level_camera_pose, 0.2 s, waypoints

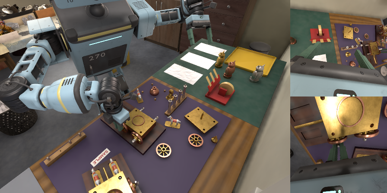R -129 552 382, -1 100 0, 76 1 -65, 9. L 264 352 731, 18 75 -64, -87 -18 -46, 110. Base. Camera 1399, -2 70 71, 100 3 0
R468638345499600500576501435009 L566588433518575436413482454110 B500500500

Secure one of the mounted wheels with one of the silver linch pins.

R468638345499600500576501435000
